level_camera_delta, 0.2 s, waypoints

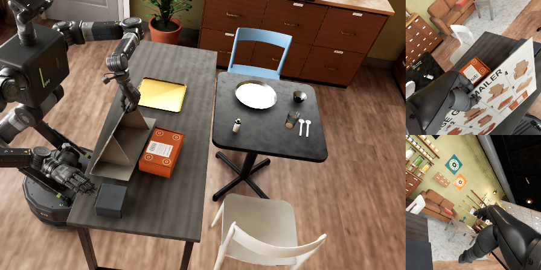R -294 1171 721, 65 65 -40, 55 -76 -34, 96, tips 15 -12 123, 21 106 124, 4 106 126, -12 107 121, -28 104 102. L -206 1122 1121, -26 97 -3, -88 -22 42, 0, tips 15 -40 124, 21 -54 125, 4 -51 125, -13 -48 122, -27 -49 108. Base. Camera 1385, 10 74 67, 99 -13 0

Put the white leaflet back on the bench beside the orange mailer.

R500500500t500499500i500499501m500500500r500500500l500500500 L515507498501500503500t499482493i500510496m501506497r500503498l500500501 B500500500
